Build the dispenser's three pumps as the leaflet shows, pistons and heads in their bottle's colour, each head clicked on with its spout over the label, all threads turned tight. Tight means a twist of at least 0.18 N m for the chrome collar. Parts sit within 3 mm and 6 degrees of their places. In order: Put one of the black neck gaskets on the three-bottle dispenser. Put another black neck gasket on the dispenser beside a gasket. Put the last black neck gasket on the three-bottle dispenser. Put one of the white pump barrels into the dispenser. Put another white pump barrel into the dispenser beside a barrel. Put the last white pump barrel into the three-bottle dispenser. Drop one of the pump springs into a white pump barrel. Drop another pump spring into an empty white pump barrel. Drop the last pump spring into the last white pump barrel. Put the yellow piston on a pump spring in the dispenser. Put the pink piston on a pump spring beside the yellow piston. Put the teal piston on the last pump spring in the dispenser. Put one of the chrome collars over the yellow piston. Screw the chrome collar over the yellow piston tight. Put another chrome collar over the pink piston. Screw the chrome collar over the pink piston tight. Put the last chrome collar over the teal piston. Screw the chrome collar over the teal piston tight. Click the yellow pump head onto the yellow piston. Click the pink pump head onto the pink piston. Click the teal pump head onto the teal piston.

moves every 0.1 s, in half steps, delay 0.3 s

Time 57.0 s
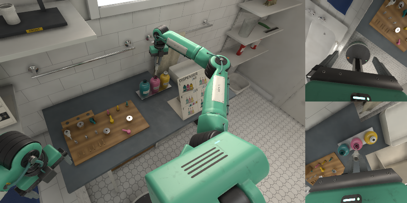C551 R520674467500600499595500532018e589623403 L432647281500600499554501584110e400607195

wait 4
R499496497
hold
hold
hold
R500522496
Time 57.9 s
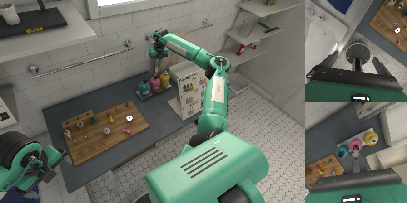C551 R520677467500600500595500532018e589624403 L432647281500600499554501584110e400607195

R500546496
R501554498
R501548498
R502536496e491502504
R502524496
R502520496
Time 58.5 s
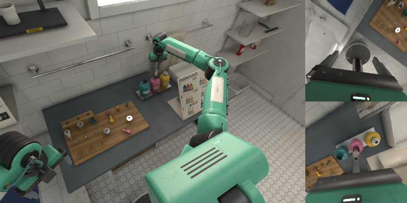C551 R520685467500600500595500532018e589626404 L432647281500600499554501584110e400607195

R502524496
R501532498
R501538498
R501534498
R500522496
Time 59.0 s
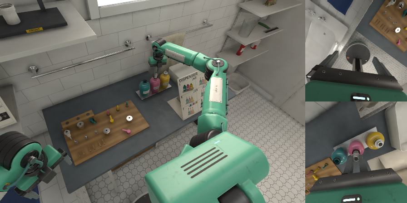C551 R520694467500600500595500532018e589628404 L432647281500600499554501584110e400607195

R500510496
hold
hold
R500504496
R500498496497500501512
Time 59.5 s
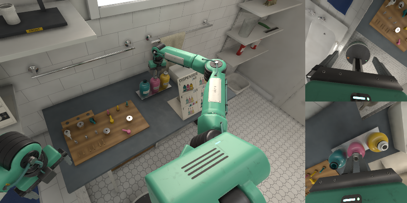C551 R520700467500600501595500532018e588629404 L432647281500600499554501584110e400607195

hold
R501494498500500500500
hold
R500490496
R497468494
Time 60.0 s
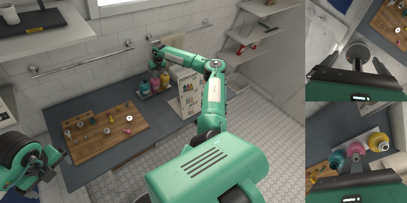C551 R520701467499600499595501532030e588629404 L432647281500600499554501584110e400607195

R489446487500500500503
R464452462500498500500
R436472437500496500500e480482503
R422488427500494500500e467482507
R418496425500494500500e462484506
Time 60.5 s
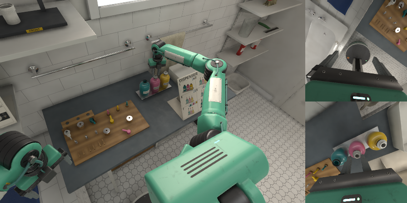C551 R519694466500600500595501532032e589628404 L432647281500600499554501584110e400607195

R419500423500494500500e458484506
R421500424
R421500424500496500500
R419500423499494502500
R419500423499494502500
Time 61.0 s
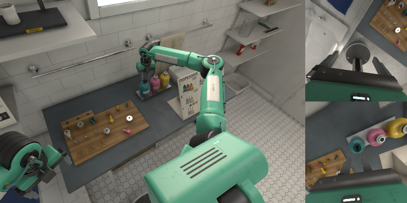C551 R499691448500600500593500536033e582624405 L432647281500600499554501584110e400608195

R419500423500496500500e430484502
R419500423500496500500e425480500
R419500423499494502500
R423500425500494500500
R421500424500494500500
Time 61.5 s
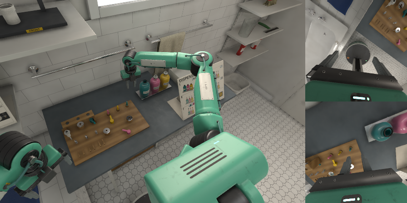C551 R480692430500600499592500540033e567620406 L432647281500600499554501584110e400607195

R419500423
R419500423499496502500e411490483
R418498425501494503500
R420500426502494501500
R421502424500494500500
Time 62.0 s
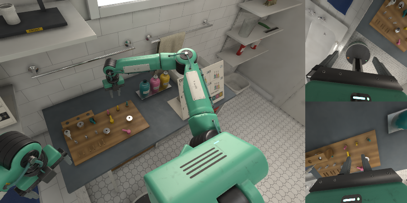C551 R456693408500600499590500544033e547618405 L432647281500600499554501584110e400607195

R421500424
R421500424499496502500e409502461
R420500426499494502500e412502456
R420500426501494503500e414506453
R421500424502494501500e413512447
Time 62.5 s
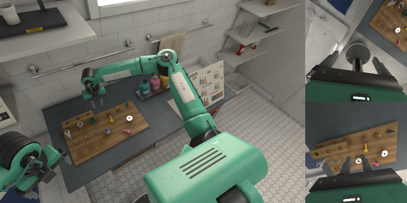C551 R433694388500600499587500549033e524617398 L432647281500600499554501584110e400607195

R421502424500496500500e414516441
R422504427499496502500
R428520433499494502500
R437536440
R460550460
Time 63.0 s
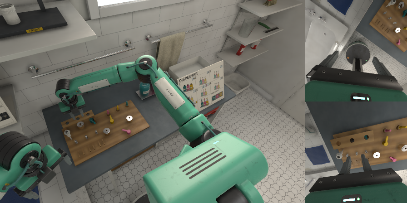C551 R411694368500600499585500553033e501618385 L432647281500600499554501584110e400607195

R485550482
R499532497
R502510501
R502500501502498501500
R503498499
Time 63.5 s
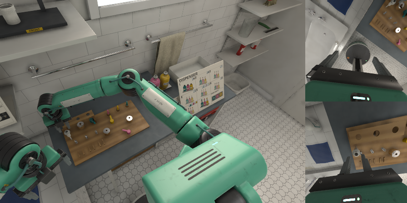C551 R398703355500600499584501555033e487627373 L432647281500600499554500584110e400607195

R503498499
R502508501
R502520501
R502526501
R502522501
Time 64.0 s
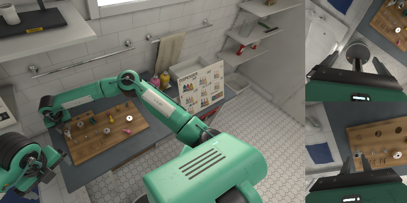C551 R397706355500600499583501556033e487627373 L432647281500600499554501584110e400607195

R504512500
hold
hold
hold
R503498499500500500479
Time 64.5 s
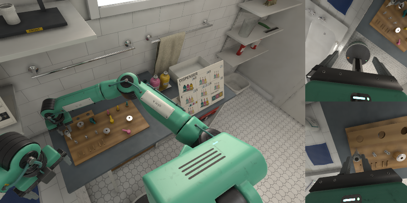C551 R397712355500600499583501556033e486631372 L432647281500600499554501584110e400607195

hold
hold
hold
hold
R502498501500500500493
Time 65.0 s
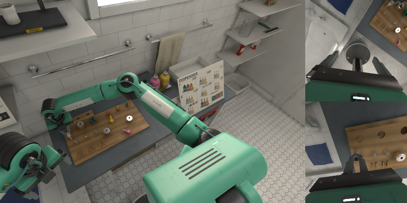C551 R397712355500600499583501556018e486631372 L432647281500600499554501584110e400607195

R502498501500500500504
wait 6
R504500500
hold
hold
hold
R507468504
R516438509e513464509
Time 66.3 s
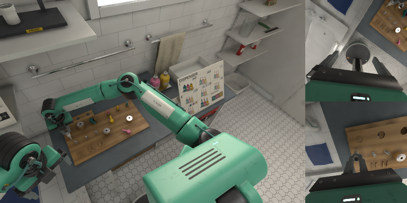C551 R397712355499600499583501556018e487631372 L432647281500600499554501584110e400607195

R540426522e534452530
R568436538e559454551
R586452552e575466562
R592466560e583472562
R596476562e589478558
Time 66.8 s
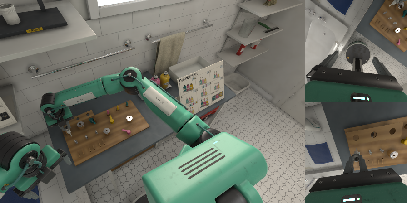C551 R399704356500600500583501556018e491623376 L432647281500600499554500584110e400607195

R594478561e586486552
R591478562e588490547
R591476566e590488540
R590476568
R588476569
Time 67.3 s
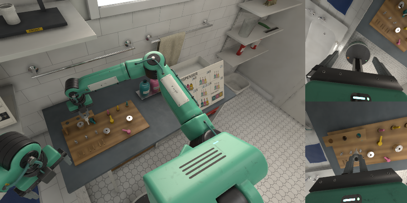C551 R425693373499600500583501556018e514615393 L432647281500600499554501584110e400607195

R585476570
R584476572e587500521
R581476572e581500515
R580476574e578504511
R579476576e578510509
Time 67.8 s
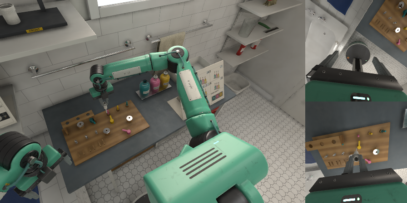C551 R448687392499600500583501556018e540614402 L432647281500600499554501584110e400607195

R577476577e571508505
R575476580
R574476582
R571476583
R571476583
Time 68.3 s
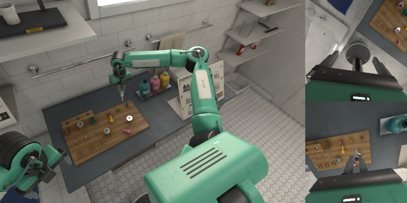C551 R469681413499600499583501556018e563615405 L432647281500600499554501584110e400607195

R567476585e534504496
R564476586
R563476585
R560482581
R545508559
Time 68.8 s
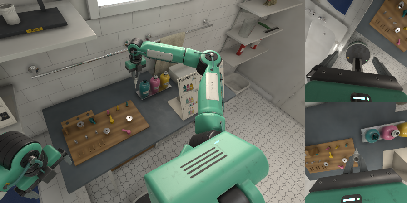C551 R487676433499600499583501556018e577618405 L432647281500600499554501584110e400607195

R525530534
R509526512
hold
hold
hold
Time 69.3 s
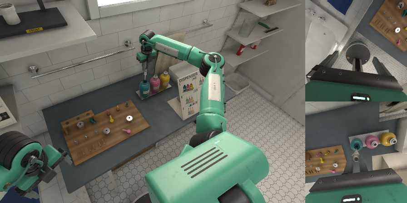C551 R501676454499600500583501556018e581621405 L432647281500600499554501584110e400607195

hold
hold
hold
R498496495
hold
hold
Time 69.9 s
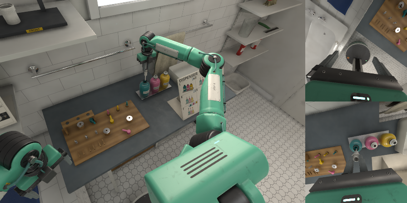C551 R501677455500600500583500556018e581621405 L432647281500600499554501584110e400607195

hold
R499522497
R497546496e489506503
R500554496e495508502
R500546496
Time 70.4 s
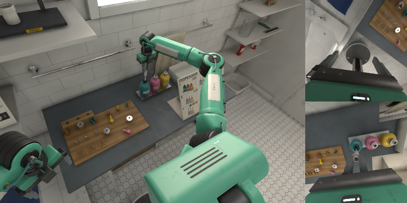C551 R501677455499600500583501556018e581621405 L432647281500600499554501584110e400607195

R502536496
R499526497
R499522497
R500524496
R502536496
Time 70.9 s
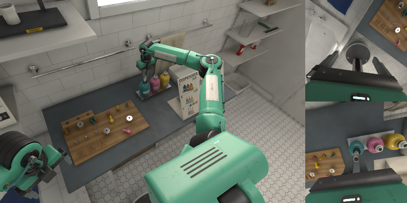C551 R501690454500600500583500556018e581624405 L432647281500600499554501584110e400607195

R501548498
R498534499
R500520496
R500514496
hold
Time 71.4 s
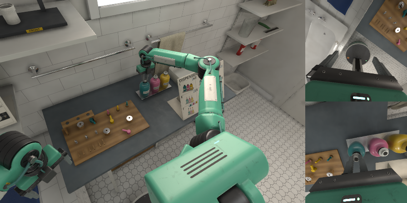C551 R501700454500600500583500556018e580626406 L432647281500600499554501584110e400607195

hold
R500506496
R499496497498500499512
R499494497
hold
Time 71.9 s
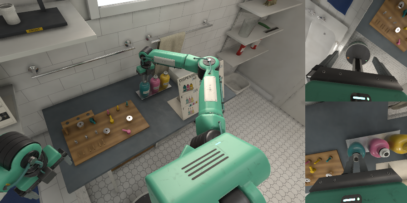C551 R501700454500600500583500556018e579627406 L432647281500600499554501584110e400607195

hold
R503490495
R499470493
R492450486502504501494e496482500
R469460460502512501500e489478499
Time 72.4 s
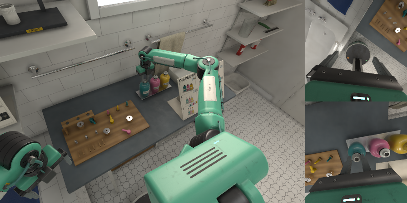C551 R501700454500600500583500556030e579627406 L432647281500600499554501584110e400607195

R448484433500518500500
R437504420500522500500
R435512416500524500500
R436516417500524500500
R435516416499522502500e448488503
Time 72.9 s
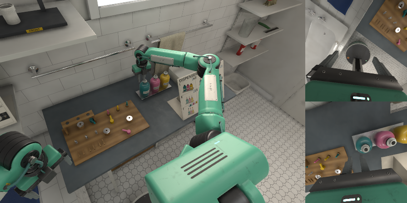C551 R493693444500600500588500547024e578624406 L432647281500600499554501584110e400608195

R436518414499522502500
R436516414500524500500
R436518417500524500500
R436518417499524502500e431492496
R436516417499524502500
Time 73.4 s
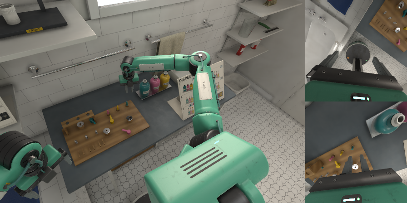C551 R475699422500600500596500527024e567621406 L432647281500600499554501584110e400607195

R436514417500524500500
R435516416500524500500
R436518417499522502500e417498484
R436518417499522502500
R436518417500524500500
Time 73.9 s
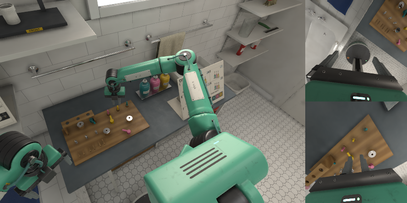C551 R458704400500600500600500505024e549620405 L432647281500600499554501584110e400607195

R436518417500524500500
R435520419499524502500
R443536425499520502500e418514466
R454550438502516501500e423524466
R471558461502510501500e446534477
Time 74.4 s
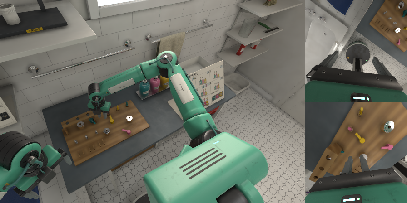C551 R440709378500600499599500483024e528620400 L432647281500600499554501584110e400607195

R489554483499506502500e472534489
R500532496
R503508499
hold
hold
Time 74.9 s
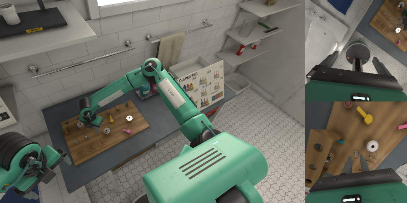C551 R432723367500600499596500472024e512626393 L432647281500600499554501584110e400607195

hold
hold
R502498501
R504498502
hold
hold
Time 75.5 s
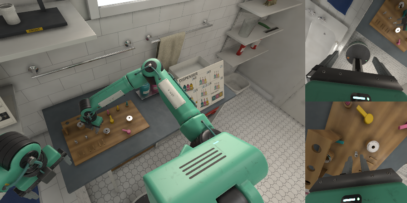C551 R432723367499600499596500472024e512626393 L432647281500600499554501584110e400607195

hold
R501512498
R502524496
R502528496
R501524498
R501514498
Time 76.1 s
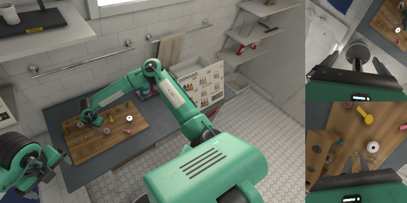C551 R432724367499600499596500472024e512627393 L432647281500600499554501584110e400607195

hold
hold
R503498499500500500476
hold
hold
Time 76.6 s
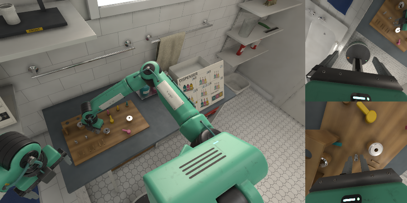C551 R432729367499600499596500472024e511630393 L432647281500600499554501584110e400607195

hold
hold
hold
R503468499
R507438504
R524420522500498500500
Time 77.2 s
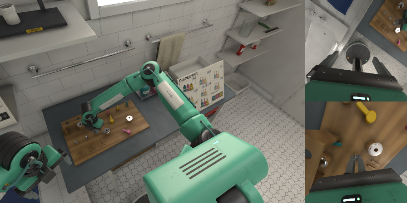C551 R432729367500600499596500472010e511630393 L432647281500600499554501584110e400607195

R546424546500496500500
R564444565500494500500e575468530
R575466576500492500500
R578476578501492498500
R578478578501494498500
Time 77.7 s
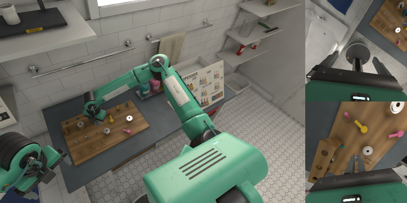C551 R438713374499600499597501474010e520622397 L432647281500600499554500584110e400607195

R577478579501494498500
R577478579500494500500e587498516
R578478578500494500500e583500511
R578476578500492500500e578500507
R578476578501492498500e578508504
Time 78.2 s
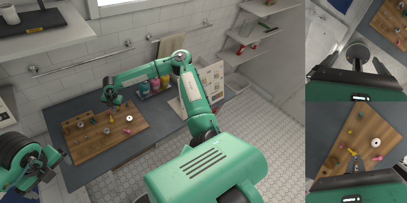C551 R459707395499600500598501481010e544620405 L432647281500600499554501584110e400607195

R576476578501494498500e578530504
R576476578501494498500e572532501
R578478578501494498500e566516496
R578476578500492500500e561508493
R578476578500492500500
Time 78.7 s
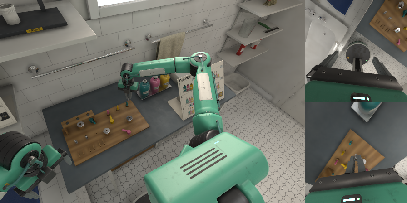C551 R479701417499600499599501487010e568622407 L432647281500600499554501584110e400607195

R577476577502494501500
R577478577503494499500
R577478577501492498500
R576476578501492498500
R578476578501494498500e519500495
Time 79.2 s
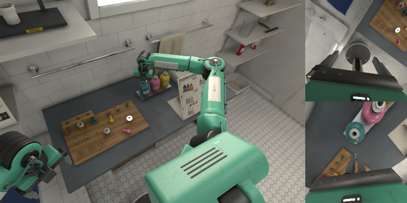C551 R500696439499600500600501494010e586627405 L432647281500600499554501584110e400607195

R577476577503494499500
R577476577502494501500
R577476577500492500500
R577478577501492498500
R572484572503494499500
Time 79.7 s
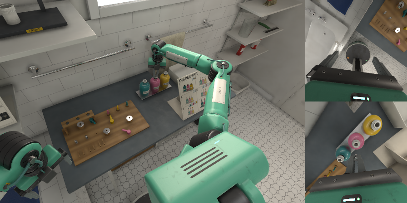C551 R520690460499600500600501500010e594629402 L432647281500600499554501584110e400607195

R553506552503496499500
R530528528
R512524511
hold
hold
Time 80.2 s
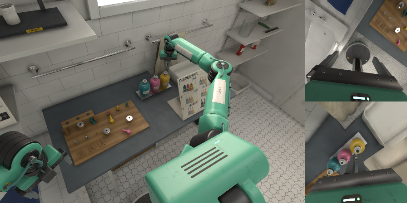C551 R538689478499600500600501506010e594629402 L432647281500600499554501584110e400607195

R500496496
hold
hold
R498498495
hold
hold
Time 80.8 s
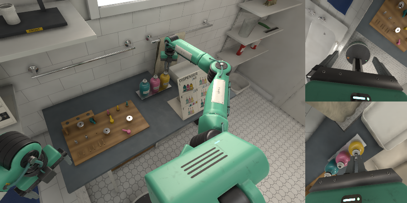C551 R539691480499600501600501506010e593630403 L432647281500600499554501584110e400607195

hold
R499500497
R499504497
R502508496
R502510496
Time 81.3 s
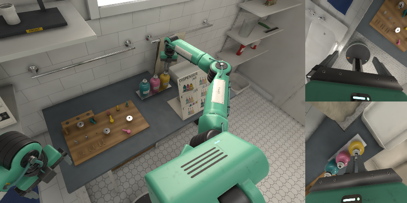C551 R538691479499600501600501506010e593630403 L432647281500600499554501584110e400607195

R501508498e489492503
R500502500e485492506
R499500497
R499500493
R503500495
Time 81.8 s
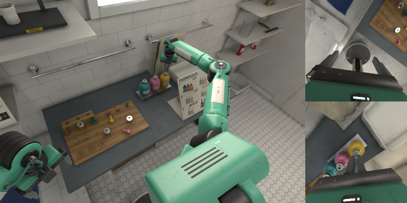C551 R538694479499600501600501506010e593630403 L432647281500600499554501584110e400607195

R505500496
R504500497
R499502497
R498508499
R499512497
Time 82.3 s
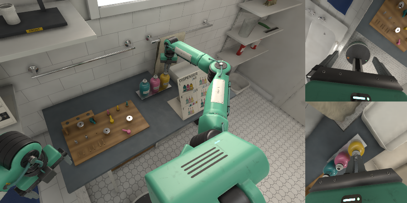C551 R539695479499600501600501506010e593630403 L432647281500600499554501584110e400607195

R502510496
hold
hold
R501498498
R502488496
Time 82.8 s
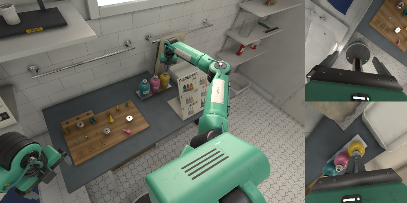C551 R538696479499600501600501506010e593630403 L432647281500600499554501584110e400607195

R502486496
hold
R502494496
R501496498
R499498497
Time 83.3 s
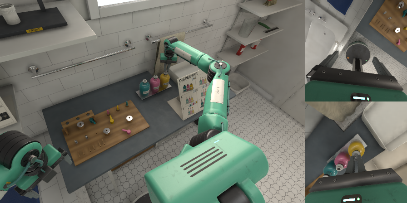C551 R539695479499600501600501506010e593630403 L432647281500600499554501584110e400607195

R498498495
R501498494
R505498496
R504498497
R501500498
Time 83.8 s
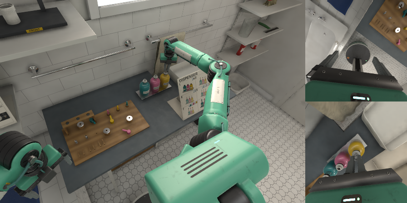C551 R538695479499600501600501506010e593630403 L432647281500600499554501584110e400607195

R498508499
R499514497
hold
R502510496
hold
